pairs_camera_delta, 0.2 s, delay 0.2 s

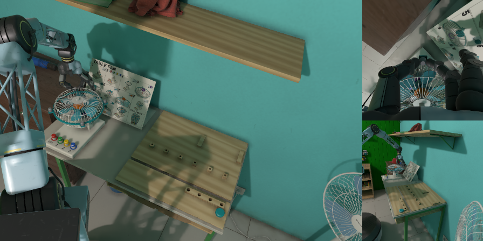R -588 -185 1410, -11 68 72, 92 -20 33, 14, tips 0 -19 174, 30 96 176, 0 18 178, -30 95 176. Camera 1151, 14 -69 -71

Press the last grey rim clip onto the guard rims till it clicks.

position x=+2 y=-13 z=-14 rotation rx=+0.0 ry=-0.1 rz=+0.1 grip=+4 thumb thumb_x=+0 thumb_y=-3 thumb_z=-1 index index_x=+0 index_y=-1 index_z=+0 middle middle_x=+0 middle_y=+2 middle_z=-1 ring ring_x=+0 ring_y=+0 ring_z=+0
